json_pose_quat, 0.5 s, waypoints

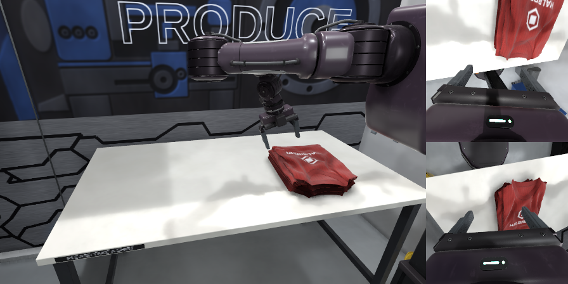R 367 -215 1053, 0 35 -94, 0 94 35, 110. L 370 212 1054, 0 -34 -94, 0 -94 34, 108. Base. Camera -386 573 1400, 90 -12 -41, -13 -99 1
{"right": {"position": [0.367, -0.215, 1.053], "rotation": [0.000, 0.001, 0.984, 0.176], "gripper": 0.110}, "left": {"position": [0.370, 0.212, 1.054], "rotation": [0.173, 0.985, 0.001, 0.002], "gripper": 0.108}, "base": [0.000, 0.000, 0.000]}

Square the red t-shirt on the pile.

{"done": true}
